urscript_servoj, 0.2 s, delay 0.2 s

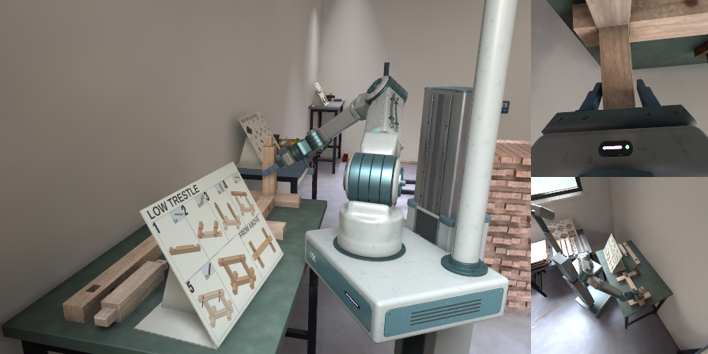R joints 130 62 47 85 26 31 -99, 102 -673 133, 71 -42 -57, 52 86 0, 62. Torso joints 507. Base. Camera 541 771 526, -27 -92 -27, -96 29 0
servoj([2.2655, 1.0789, 0.8257, 1.4827, 0.4622, 0.5342, -1.7239])
rq_move(112)
set_torso([0.507])
set_base([0.000, 0.000, 0.0000])

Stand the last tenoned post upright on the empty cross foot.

servoj([2.2687, 1.0752, 0.8237, 1.4829, 0.4631, 0.5420, -1.7191])
rq_move(93)
set_base([0.000, 0.000, 0.0005])
